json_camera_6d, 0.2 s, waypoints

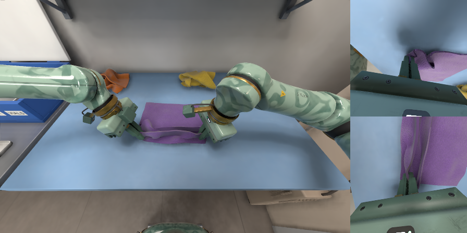R 90 64 394, -18 56 81, -32 -81 49, 3. L -115 62 392, 46 64 61, 21 -75 63, 3. Base. Head 0 50. Camera 1165, 0 -64 -77
{"right": {"position": [0.090, 0.064, 0.394], "rotation": [-0.930, 0.171, -0.326, -0.321, -0.809, 0.493], "gripper": 0.003}, "left": {"position": [-0.115, 0.062, 0.392], "rotation": [-0.861, 0.159, 0.484, 0.213, -0.751, 0.625], "gripper": 0.003}, "base": [0.000, 0.000, 0.000], "head": [-0.001, 0.873]}

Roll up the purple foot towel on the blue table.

{"right": {"position": [0.090, 0.041, 0.413], "rotation": [-0.931, 0.171, -0.321, -0.318, -0.814, 0.487], "gripper": 0.002}, "left": {"position": [-0.115, 0.039, 0.411], "rotation": [-0.858, 0.156, 0.488, 0.213, -0.759, 0.616], "gripper": 0.000}, "base": [0.000, 0.000, 0.000], "head": [-0.001, 0.863]}
